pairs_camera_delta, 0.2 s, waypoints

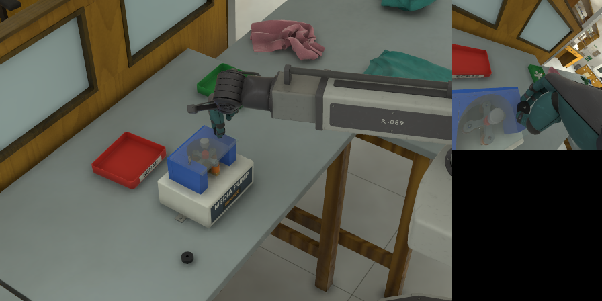R -17 -55 1784, 3 74 67, -17 -65 74, 20, tips 17 29 121, 24 64 122, 6 65 122, -8 29 71, -16 30 61. Base. Camera 1337, -2 -74 -67

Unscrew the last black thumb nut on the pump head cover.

position x=+0 y=-2 z=+0 rotation rx=-0.6 ry=-21.5 rz=-18.7 grip=-14 thumb thumb_x=-1 thumb_y=+24 thumb_z=-9 index index_x=-2 index_y=-9 index_z=-2 middle middle_x=+0 middle_y=-10 middle_z=-4 ring ring_x=+0 ring_y=-1 ring_z=-4 little little_x=+1 little_y=+1 little_z=-3 | base forward=+0 left=+0 turn_left=+0.0
